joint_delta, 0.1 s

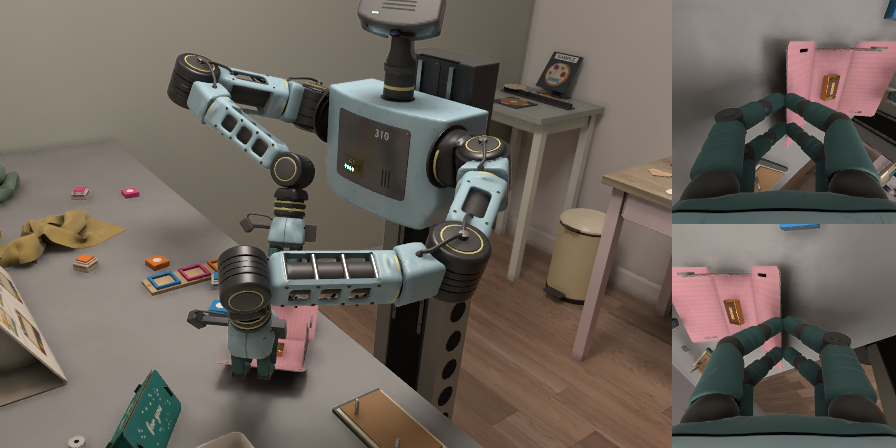R joints 108 22 -113 130 -112 58 73, 353 28 60, 30 28 -91, -67 -62 -41, 0, tips 19 -7 130, 19 6 131, -19 6 130, -19 -7 131. L joints 75 34 -71 65 -82 101 -106, 522 187 62, -31 -28 -91, -67 -62 42, 0, tips 19 7 130, 19 -7 130, -19 -4 131, -19 9 131. Torso joints 617. Base. Camera 1001 858 685, -62 -66 -42, -75 66 5

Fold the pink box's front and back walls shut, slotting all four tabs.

R479501479508452494523500t500502499i500495497m500497499r500505498 L488494496480493486479501t500498500i500504498m500505498r500495498 B500500500
